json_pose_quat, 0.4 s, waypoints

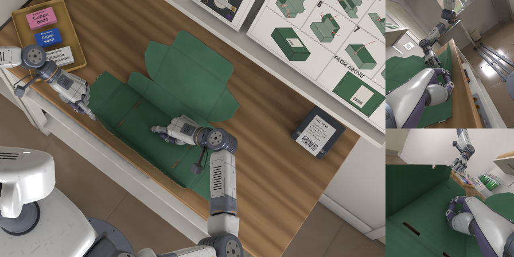R 507 -43 851, -3 29 -96, -12 95 29, 0, tips 32 79 94, 29 110 121, 5 41 64, -10 37 59, -22 38 54. L 402 231 886, 4 -30 -95, -12 95 -30, 0, tips 32 -78 94, 29 -110 122, 5 -40 64, -10 -38 59, -22 -37 55. Base. Camera 64 -320 2385, 31 15 -94, 60 -80 7
{"right": {"position": [0.507, -0.043, 0.851], "rotation": [0.007, 0.060, -0.987, -0.147], "gripper": 0.000, "thumb": [0.032, 0.079, 0.094], "index": [0.029, 0.110, 0.121], "middle": [0.005, 0.041, 0.064], "ring": [-0.010, 0.037, 0.059], "little": [-0.022, 0.038, 0.054]}, "left": {"position": [0.402, 0.231, 0.886], "rotation": [0.010, -0.061, 0.987, -0.150], "gripper": 0.000, "thumb": [0.032, -0.078, 0.094], "index": [0.029, -0.110, 0.122], "middle": [0.005, -0.040, 0.064], "ring": [-0.010, -0.038, 0.059], "little": [-0.022, -0.037, 0.055]}, "base": [0.000, 0.000, 0.000]}

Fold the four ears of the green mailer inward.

{"right": {"position": [0.507, -0.047, 0.837], "rotation": [0.008, 0.056, -0.991, -0.125], "thumb": [0.032, 0.078, 0.094], "index": [0.026, 0.084, 0.127], "middle": [0.005, 0.040, 0.065], "ring": [-0.010, 0.038, 0.059], "little": [-0.021, 0.038, 0.055]}, "left": {"position": [0.450, 0.198, 0.901], "rotation": [0.007, -0.066, 0.987, -0.144], "thumb": [0.034, -0.078, 0.096], "index": [0.029, -0.111, 0.121], "ring": [-0.010, -0.039, 0.059], "little": [-0.021, -0.037, 0.055]}, "base": [0.000, -0.001, 0.000]}
